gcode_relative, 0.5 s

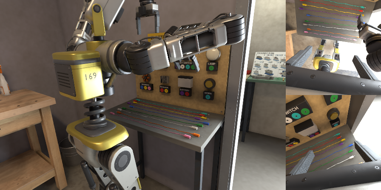R 463 -162 311, 57 -8 -82, -14 -99 0, 110. L 342 3 507, 0 0 -100, 0 -100 0, 110. Base. Camera -380 -624 461, 69 66 -29, 68 -74 -5

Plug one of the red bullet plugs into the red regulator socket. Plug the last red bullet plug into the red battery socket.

T1 G91 G1 X-0.5 Y-1.0 Z-0.4
T2 G91 G1 X-0.2 Y-0.4 Z0.0
M100 (base) 0.0 0.0 3.5
